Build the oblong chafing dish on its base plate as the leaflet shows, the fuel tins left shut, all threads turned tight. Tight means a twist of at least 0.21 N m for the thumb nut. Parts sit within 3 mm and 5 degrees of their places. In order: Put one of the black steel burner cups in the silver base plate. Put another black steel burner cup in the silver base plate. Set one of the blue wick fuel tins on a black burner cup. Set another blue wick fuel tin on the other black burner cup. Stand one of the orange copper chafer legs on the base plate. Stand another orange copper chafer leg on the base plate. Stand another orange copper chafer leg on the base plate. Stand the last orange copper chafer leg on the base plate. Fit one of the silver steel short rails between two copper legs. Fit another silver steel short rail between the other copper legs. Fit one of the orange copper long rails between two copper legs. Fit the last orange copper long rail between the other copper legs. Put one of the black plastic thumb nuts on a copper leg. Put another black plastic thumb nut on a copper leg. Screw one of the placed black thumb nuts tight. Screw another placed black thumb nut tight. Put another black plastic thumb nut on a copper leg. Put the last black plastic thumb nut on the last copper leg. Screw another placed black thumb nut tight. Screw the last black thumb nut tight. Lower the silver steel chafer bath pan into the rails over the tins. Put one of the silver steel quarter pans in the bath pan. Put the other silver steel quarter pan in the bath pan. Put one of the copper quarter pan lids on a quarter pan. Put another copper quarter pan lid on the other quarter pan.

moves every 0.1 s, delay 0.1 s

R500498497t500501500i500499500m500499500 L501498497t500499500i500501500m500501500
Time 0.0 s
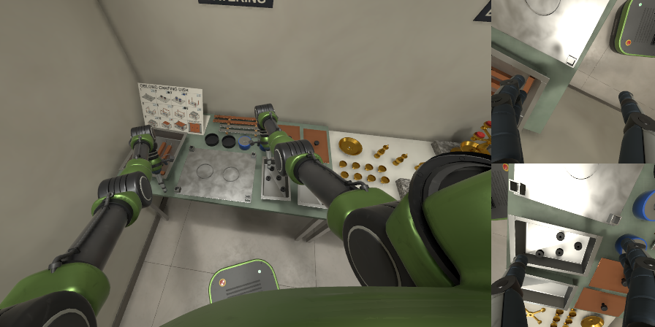C558 R523707393500600500472500596126t500425646i512574647m488574647e536621330 L401707359500600500528500404126t500575645i512426647m488426647e422620298

R491503495502503500500t500509500i500491500m500491500 L507502500502496501500t500491500i500509500m500509500
R476510492505509500500t500512500i500488500m500488500 L517509504505488503500t500488500i500512500m500512500
R460517487508517501500t500508500i500495500m500495500 L528515508508476505500t500492500i500506500m500506500
R450521482509527503500t500509502i500494501m500494501 L537518509509464505500t500490502i500507501m500507501
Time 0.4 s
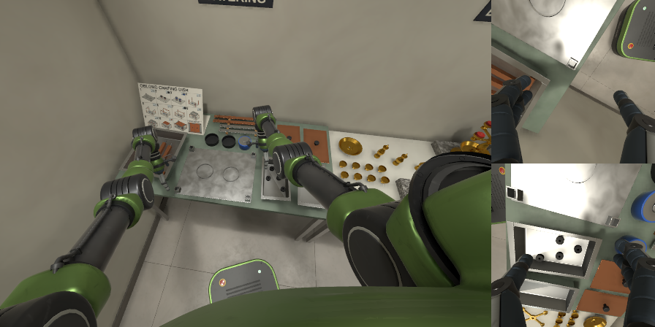C558 R517710392500600504480496598111t500436646i512563647m488563647e534624327 L405709361497600504538505408111t500565646i512436647m488436647e425623296

R445519477507533504500t500502500i500498500m500498500 L542516508509455504500t500498500i500503500m500503500
R446516474503535505500t500510501i500492501m500492501 L543513505508449502500t500490501i500508501m500508501
R448510471499534505500t500520501i500484502m500484502 L543508502506446500500t500480501i500516502m500516502
R451505469497531504500t500501500i500499500m500499500 L542504499504445499500t500498500i500502500m500502500
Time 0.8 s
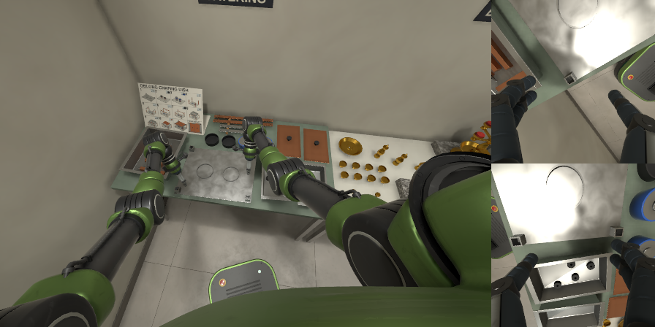C558 R498716384499600509522491597086t500450648i512553649m488553649e531632318 L419715364488599509583515447085t500550648i512447648m488447648e431633288

R454500468496529503500t500492498i500505498m500505498 L541500496503445498500t500508498i500495498m500495498
R457497466496528502500 L539497494502445497500i500491498m500491498
R458495465496527501500 L536495493502446495500
R458493464496527500500 L534494493501446492500
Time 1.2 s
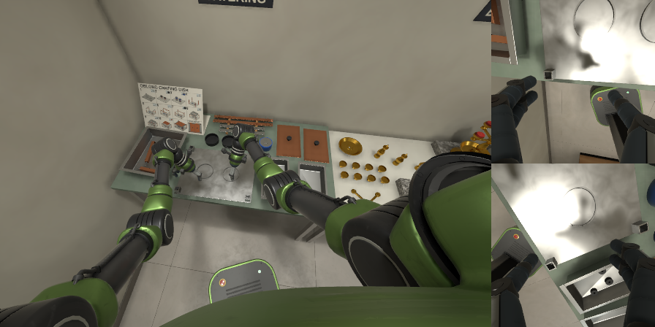C558 R483715373500600505551495586105t500439646i512561646m488561646e529638309 L431714363487599503599513505104t500561645i512440647m488440647e437642278

R459492464496525500500 L532494493501451489500
R459491466495521501500 L530494494500459488500
R468492473496515501500 L523495495500471489500
R480495483
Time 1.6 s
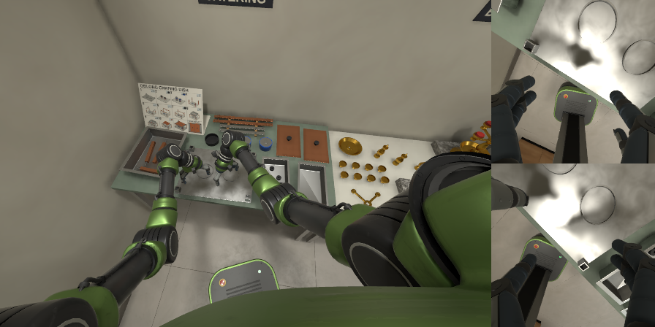C558 R472713363501600501568499573106t500438645i512561646m488561646e527642302 L440712362497600500589502545105t500562645i512440647m488440647e440647269

R492497492499504501500 L507498498500493497500
R498499497 L503499499
hold
hold
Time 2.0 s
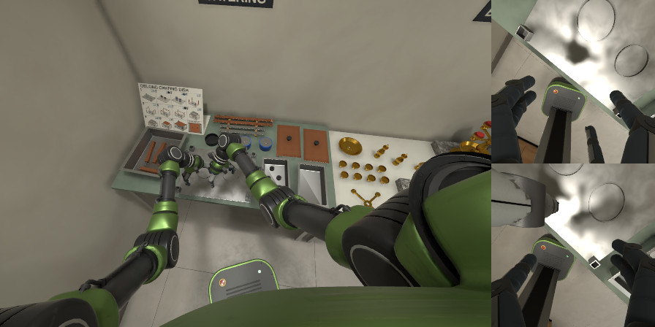C558 R470713361500600500571500571106t500438645i512561646m488561646e527643300 L442712362500600500587500550105t500562645i512440647m488440647e440648268

hold
hold
R501499498 L500499498
hold
L500499498
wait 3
L501499499 B502500500
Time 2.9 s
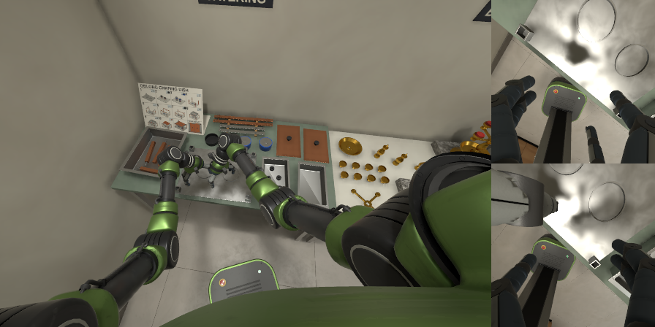C558 R470713361500600500570500571106t500438645i512561646m488561646e527643300 L441712362500600500587500550105t500562645i512440647m488440647e440648268

R501499499 B507500499
R501499499 B513500498
L500500501 B520500496
B526500495
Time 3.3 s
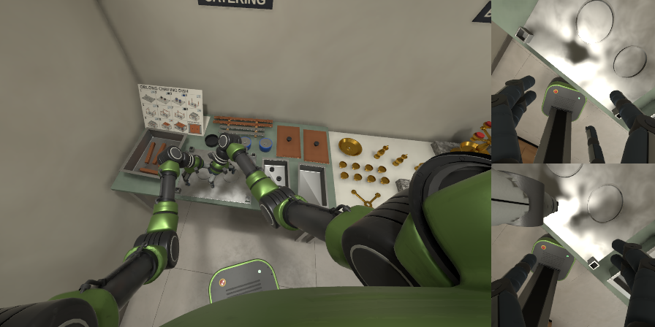C558 R470712362500600500570500571106t500438645i512561646m488561646e527643303 L441712363500600500587500550105t500562645i512440647m488440647e439648271

B532499494
B537499494
B541499493
B545500492
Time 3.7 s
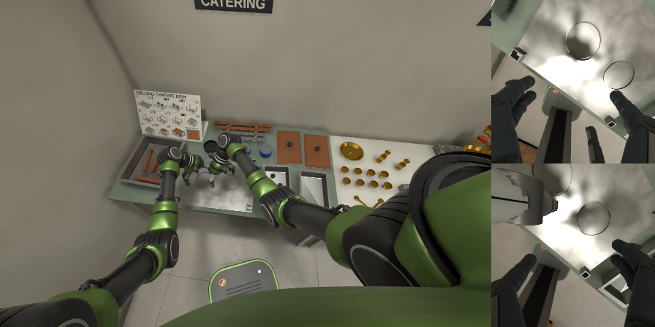C558 R470712362500600500570500571106t500438645i512561646m488561646e527643301 L441712362500600500587500550105t500562645i512440647m488440647e440648268

B548499492
B550499491
B552499491
B553499491
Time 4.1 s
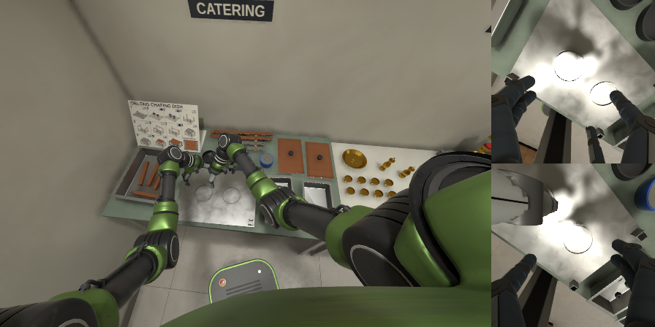C558 R470712361500600500570500571106t500438645i512561646m488561646e527643301 L442712362500600500587500550105t500562645i512440647m488440647e440648268

B553499491
B551499491
B549500491
B547500492
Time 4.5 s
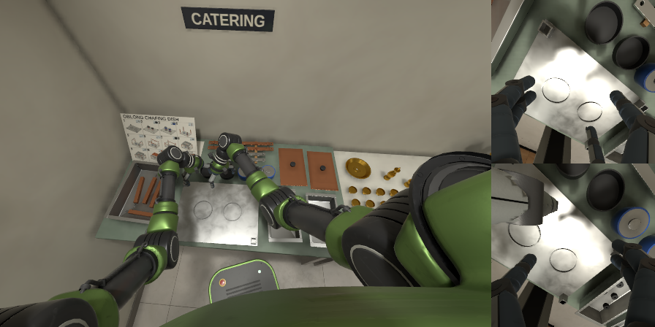C558 R471713361500600500570500571106t500438645i512561646m488561646e527643302 L442712361500600500587500550105t500562645i512440647m488440647e440648269

B544499492
B540499493
B535499494
B529500495
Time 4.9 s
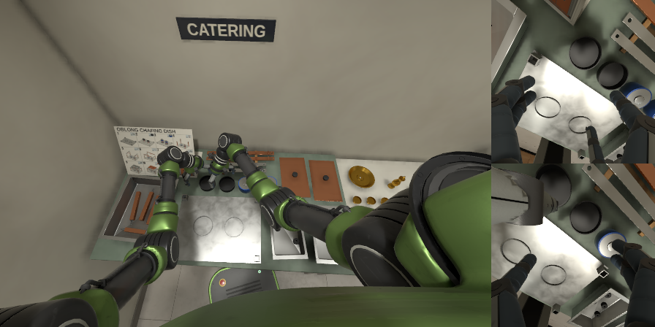C558 R471713360500600500570500571106t500438645i512561646m488561646e528643299 L442712361500600500587500550105t500562645i512440647m488440647e440648266

B523500496
B518500497
B512500498
hold
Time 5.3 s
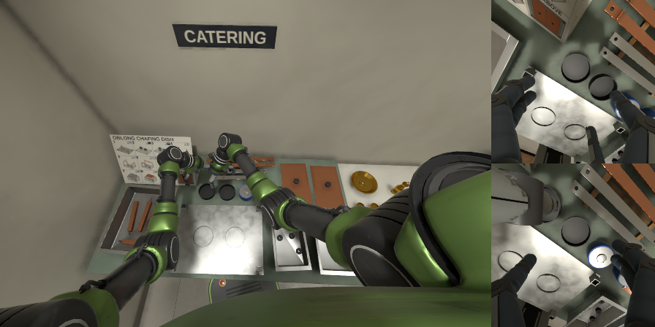C558 R471712360500600500570500571106t500438645i512561646m488561646e528644299 L442712361500600500587500550105t500562645i512440647m488440647e440648266

hold
hold
hold
hold
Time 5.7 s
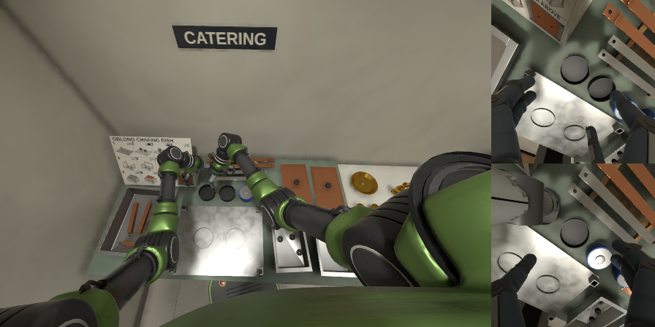C558 R470712361500600500570500571106t500438645i512561646m488561646e527643300 L442712362500600500587500550105t500562645i512440647m488440647e440648268

hold
hold
hold
hold
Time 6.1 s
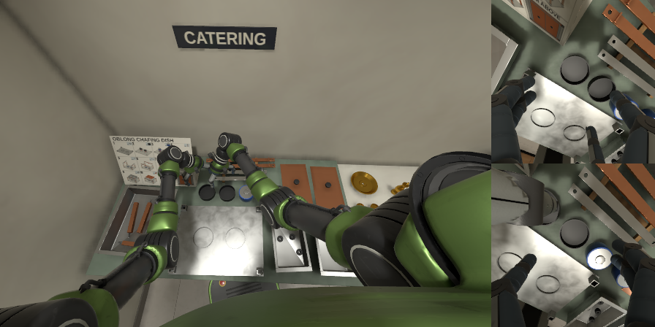C558 R470713361500600500570500571106t500438645i512561646m488561646e528643300 L442712362500600500587500550105t500562645i512440647m488440647e440648267

hold
R501500499 L501500499
R500506499e499505503 L500506499e499505503
R500514500e499513503 L500514500e499514503
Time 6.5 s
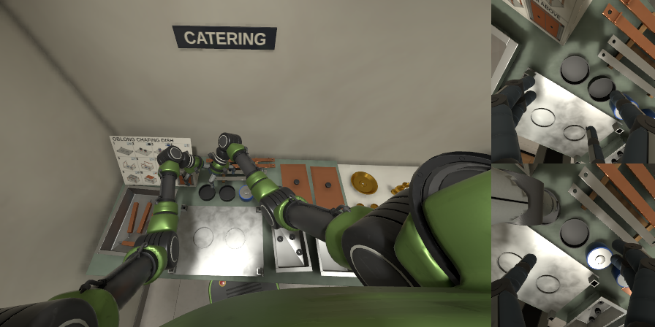C558 R470713361500600500570500571106t500438645i512561646m488561646e527643300 L442712362500600500587500550105t500562645i512440647m488440647e440648268

R500523499e499522502 L500523499e500522502
R501530499e499525503 L500530499e500526503
R501532499e499526503 L501532499e500527503
R501531499e499526503 L501531499e500527503
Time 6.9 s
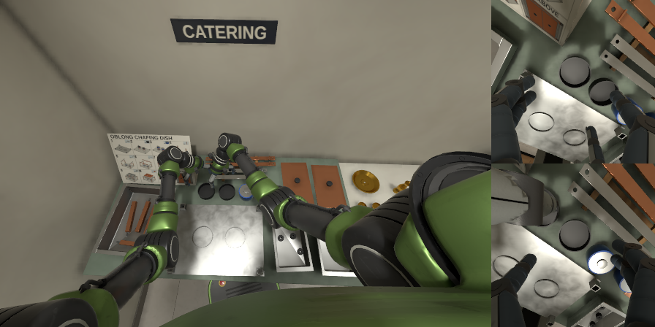C558 R470714361500600500570500571106t500438645i512561646m488561646e527643300 L441713362500600500587500550105t500562645i512440647m488440647e440648268

R500529499e499526502 L501529499e500527503
R500527499e499526502 L500527499e500527502
R500526499e499527502 L500526499e500527502
R501526499e499527502 L500526499e500527502
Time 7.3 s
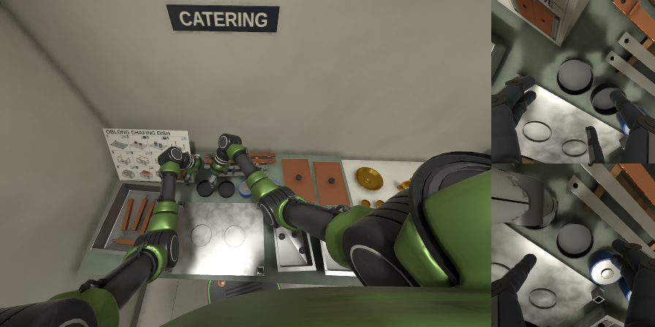C558 R470714361500600500570500571106t500438645i512561646m488561646e527643300 L441714362500600500587500550105t500562645i512440647m488440647e440648268

R501524499e500527501 L501524499e500527502
R501518499e500525501 L501518499e500525501
hold
hold
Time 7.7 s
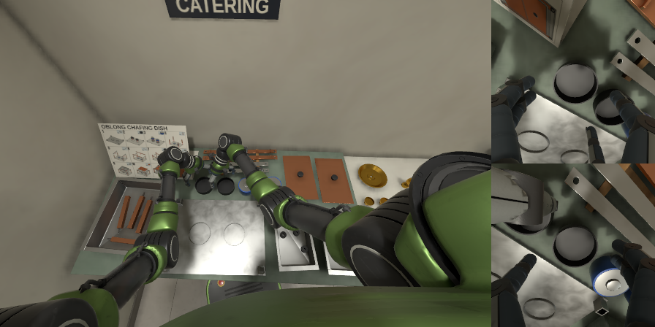C558 R470713361500600500571500571106t500438645i512561646m488561646e527643300 L442712362500600500587500550105t500562645i512440647m488440647e440648268

hold
hold
R506508494 L506508494
R510517491500501500500 L512517491500501500500
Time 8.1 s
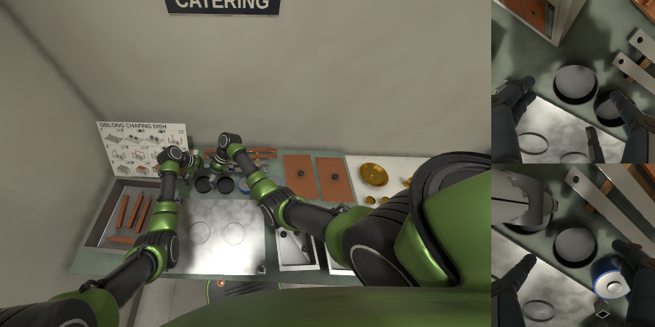C558 R471713361500600500570500571106t500438645i512561646m488561646e528643300 L442712362500600500587500550105t500562645i512440647m488440647e440648267

R510529491 L512530490
R506535494 L508536493
R503533497 L503534496
R501525499 L501526499
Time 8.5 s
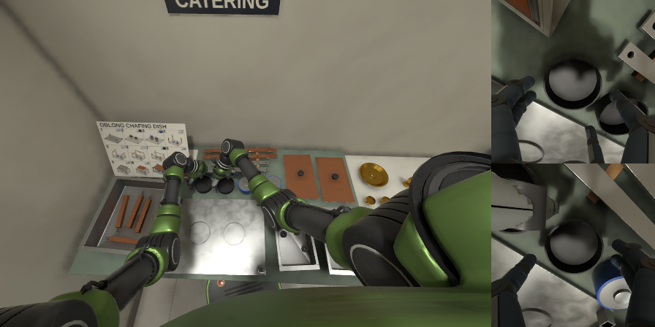C558 R473723359500600500571500570106t500438645i512561646m488561646e528644300 L445723360500600500587500549105t500562645i512440647m488440647e441648267

R501514500 L500515499
R501507499
R501502498
hold
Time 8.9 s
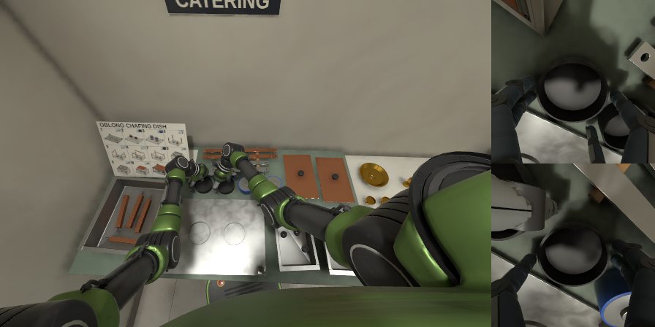C558 R473727359500600500571500570106t500438645i512561646m488561646e528643300 L445727359500600500587500549105t500562645i512440647m488440647e441648268

hold
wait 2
L500499500
R500499500 L500499501
hold
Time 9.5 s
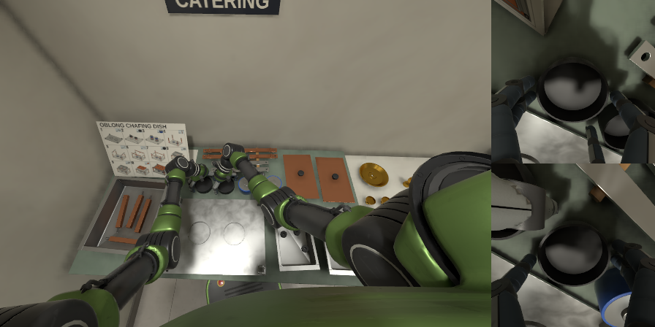C558 R473727359500600500571500570106t500438645i512561646m488561646e528643300 L445727360500600500587500549105t500562645i512440647m488440647e441648268

hold
hold
hold
R500499499t500509500i500491500m500491500 Lt500491500i500508500m500508500
Rt500512500i500487500m500487500 Lt500487500i500512500m500512500
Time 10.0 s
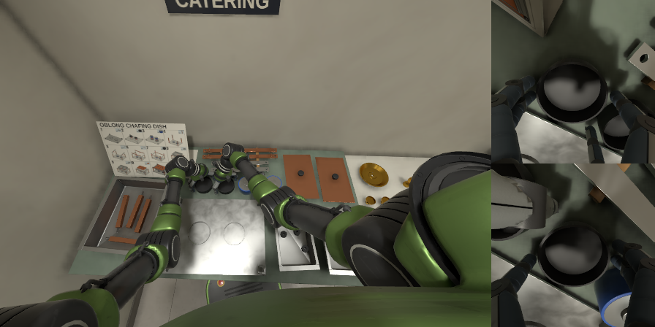C558 R473727359500600500571500570103t500440645i512560646m488560646e528643301 L445727360500600500587500549102t500560645i512441647m488441647e441647268

Rt500502500i500498500m500498500 Lt500492500i500506500m500506500
Rt500508501i500494501m500494501 Lt500495500i500504500m500504500
Rt500514500i500490501m500490501 Lt500490501i500506501m500507501
Rt500520499i500484500m500484500 Lt500484500i500512500m500513500
Lt500483500i500513501
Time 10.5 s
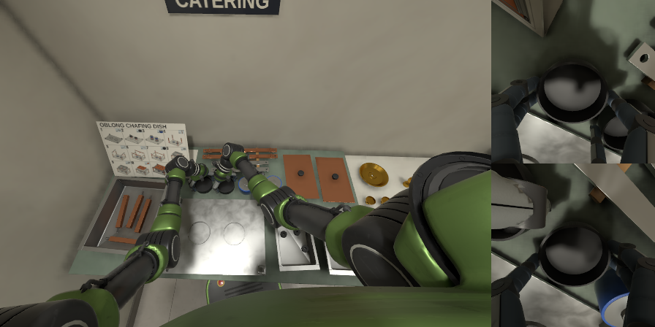C558 R473727359500600500571500570086t500449646i512552647m488552647e528643301 L445727360500600500587500549086t500551646i512448647m488448647e441647268

Rt500517499i500484500m500484500 Lt500482499i500515500m500516500
R500493499i500485500 L500493499
R500482498 L500481498
R498472494 L494470494m500516500
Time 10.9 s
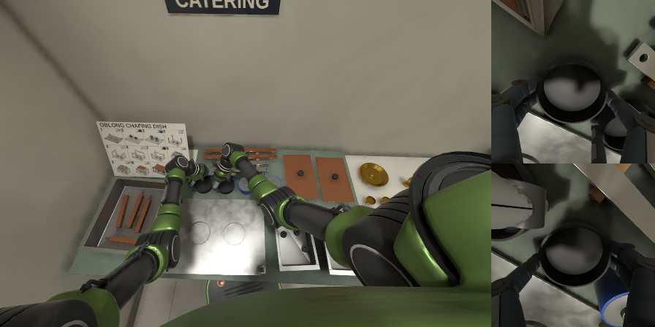C558 R473725359500600500571500570086t500449645i512552647m488552647e528643300 L445725360500600500587500549085t500550645i512449647m488448647e441648267

R495467488 L484464485
R493467475 L476464471
R494470460 L471468456
R499476444 L477475442
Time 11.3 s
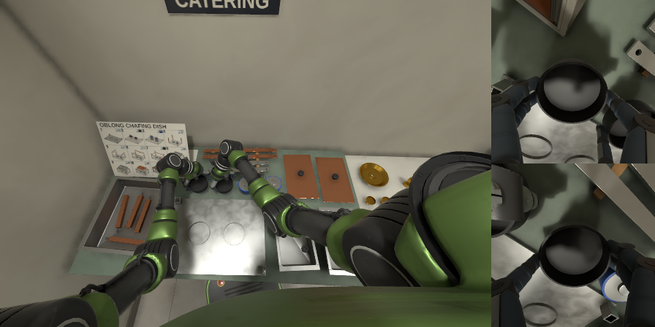C558 R471714350500600500571500570086t500449645i512552647m488552647e531648292 L438713350500600500587500549085t500550645i512449647m488448647e440651258

R507485432 L488484432
R516494424 L503493425
R523502421 L516501423
R528507421 L524507423
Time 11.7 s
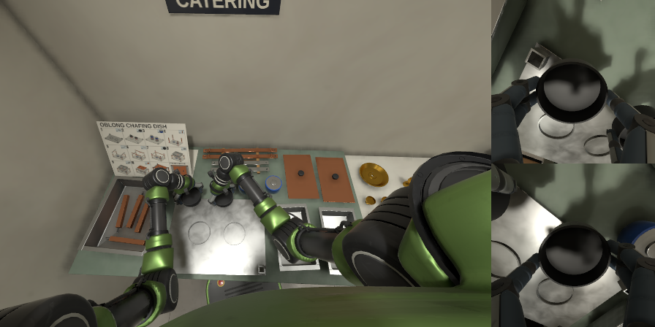C558 R476712327500600501571500570086t500449645i512552647m488552647e541655274 L439711327500600501587500549085t500550645i512449647m488448647e444656237

R530511421 L528512424
R529512427 L526513429
R525511435 L520513436
R518508451 L513509451
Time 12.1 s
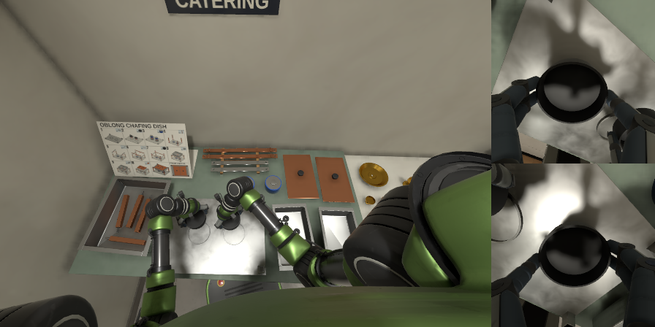C558 R485715307500600501571500570086t500449645i512552647m488552647e556656256 L446714308500600500587500549085t500550645i512449647m488448647e449655214

R511504471 L506506470
R505502487
hold
R500500499 L500500499499500500500
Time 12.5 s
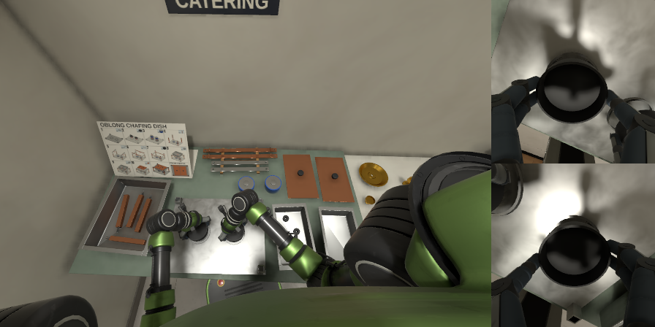C558 R487717300500600500571500570086t500449645i512552647m488552647e561656251 L448716300500600500587500549085t500550645i512449647m488448647e451654208

hold
hold
R499510499 L501511499
R498521500501500500500 L501522500
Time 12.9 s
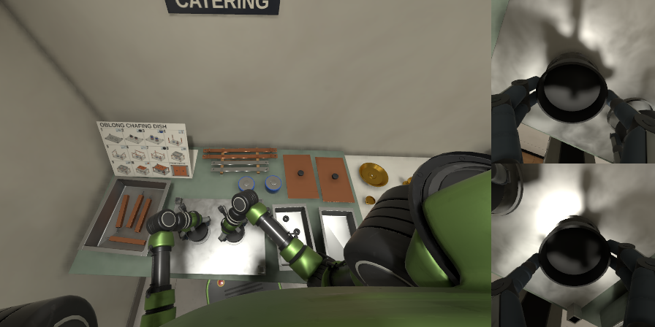C558 R487717300500600500571500570086t500449645i512552647m488552647e561656251 L448717300500600499587500549085t500550645i512449647m488448647e451654208

R499524500 L501525500501500500500
R499518500 L500519500
R500510499 L500511500
hold
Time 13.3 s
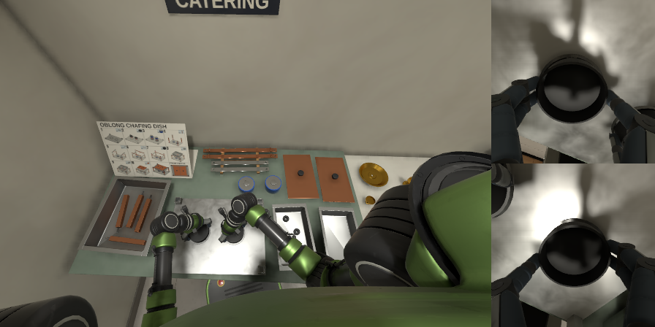C558 R487724300500600501571499570086t500449645i512552647m488552647e560656252 L448724300500600500587500549085t500550645i512449647m488448647e451654208

hold
R501500499
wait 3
Rt500513500i500489500m500489500 Lt500487500i500511500m500512500
Rt500504500i500496500m500496500 Lt500496500i500504500m500504500
Rt500499500i500501500m500501500 Lt500501500i500499500m500499500
Rt500498500i500502500m500502500 Lt500502500i500498500m500498500
Rt500497500i500503500m500503500 Lt500503500i500497500m500497500
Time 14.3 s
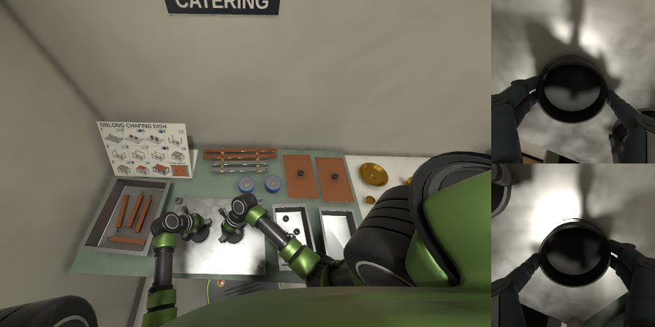C558 R487724300500600501571499570092t500446645i512554647m488555647e560656252 L448724300500600500587500549091t500554645i512446647m488445647e451654208

Rt500496500i500504500m500504500 Lt500504500i500496500m500496500
Rt500492500i500507500m500507500 Lt500509500i500492500m500493500
Ri500505500m500505500 Lt500507500i500495500m500496500
hold
Rt500499500
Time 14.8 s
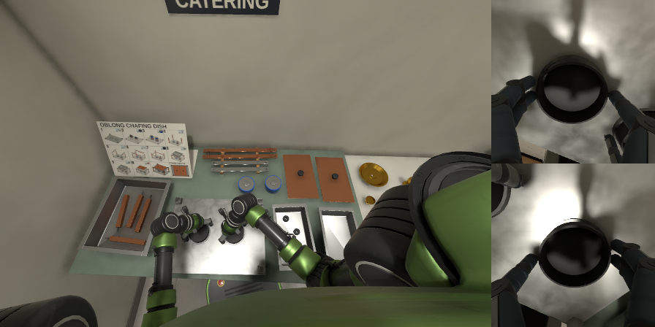C558 R487724300500600501571499570104t500439645i512560647m488560647e560656252 L448724300500600500587500549103t500561645i512440647m488441647e451654208

R500497499 L500497499
R500485499 L500485499
R501471500500501500500 L501471500
R506461506500503500500 L505461505
R514458514500505500500 L512459512
